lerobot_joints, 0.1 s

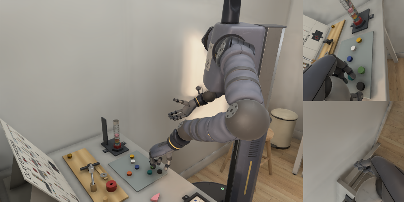R joints -59 19 -12 127 -69 -15 -124, 272 -201 96, 94 32 11, 20 -25 -95, 96, tips 15 -12 123, 21 106 124, 4 106 125, -13 107 122, -28 104 102. L joints 20 77 -79 130 -7 -46 82, 317 268 39, 0 0 -100, -98 21 0, 19, tips 15 -23 125, 16 -70 125, 6 -43 74, -10 -40 66, -22 -39 59. Torso joints 728. Base. Camera 279 1027 638, 9 -92 -38, -100 -10 0
{"right_j1.pos": -59.5, "right_j2.pos": 19.2, "right_j3.pos": -11.7, "right_j4.pos": 127.4, "right_j5.pos": -69.1, "right_j6.pos": -14.9, "right_j7.pos": -124.2, "right_grip.pos": 100, "right_thumb_x.pos": 15.0, "right_thumb_y.pos": -12.0, "right_thumb_z.pos": 123.1, "right_index_x.pos": 21.1, "right_index_y.pos": 105.7, "right_index_z.pos": 124.2, "right_middle_x.pos": 4.0, "right_middle_y.pos": 106.3, "right_middle_z.pos": 125.3, "right_ring_x.pos": -12.5, "right_ring_y.pos": 106.7, "right_ring_z.pos": 121.6, "right_little_x.pos": -28.1, "right_little_y.pos": 104.4, "right_little_z.pos": 102.2, "left_j1.pos": 20.0, "left_j2.pos": 76.9, "left_j3.pos": -78.9, "left_j4.pos": 130.4, "left_j5.pos": -7.2, "left_j6.pos": -45.7, "left_j7.pos": 82.2, "left_grip.pos": 19, "left_thumb_x.pos": 14.9, "left_thumb_y.pos": -23.2, "left_thumb_z.pos": 124.6, "left_index_x.pos": 15.6, "left_index_y.pos": -70.2, "left_index_z.pos": 125.4, "left_middle_x.pos": 6.2, "left_middle_y.pos": -43.3, "left_middle_z.pos": 73.8, "left_ring_x.pos": -10.0, "left_ring_y.pos": -40.1, "left_ring_z.pos": 65.9, "left_little_x.pos": -21.5, "left_little_y.pos": -39.2, "left_little_z.pos": 59.1, "t1.pos": 727.8, "forward.pos": 0.0, "left.pos": 0.0, "turn_left.pos": 0.0}

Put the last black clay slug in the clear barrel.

{"right_j1.pos": -59.5, "right_j2.pos": 19.2, "right_j3.pos": -11.8, "right_j4.pos": 127.4, "right_j5.pos": -69.1, "right_j6.pos": -15.0, "right_j7.pos": -124.3, "right_grip.pos": 100, "right_thumb_x.pos": 14.9, "right_thumb_y.pos": -12.0, "right_thumb_z.pos": 123.1, "right_index_x.pos": 21.1, "right_index_y.pos": 105.6, "right_index_z.pos": 124.3, "right_middle_x.pos": 3.9, "right_middle_y.pos": 106.3, "right_middle_z.pos": 125.3, "right_ring_x.pos": -12.6, "right_ring_y.pos": 106.7, "right_ring_z.pos": 121.6, "right_little_x.pos": -28.2, "right_little_y.pos": 104.3, "right_little_z.pos": 102.2, "left_j1.pos": 22.1, "left_j2.pos": 75.6, "left_j3.pos": -82.0, "left_j4.pos": 129.7, "left_j5.pos": -8.8, "left_j6.pos": -47.9, "left_j7.pos": 85.5, "left_grip.pos": 19, "left_thumb_x.pos": 14.9, "left_thumb_y.pos": -23.3, "left_thumb_z.pos": 124.7, "left_index_x.pos": 15.4, "left_index_y.pos": -70.7, "left_index_z.pos": 125.4, "left_middle_x.pos": 6.7, "left_middle_y.pos": -42.9, "left_middle_z.pos": 73.1, "left_ring_x.pos": -10.1, "left_ring_y.pos": -40.2, "left_ring_z.pos": 65.6, "left_little_x.pos": -21.2, "left_little_y.pos": -39.0, "left_little_z.pos": 58.4, "t1.pos": 727.7, "forward.pos": -0.3, "left.pos": 0.0, "turn_left.pos": 0.0}
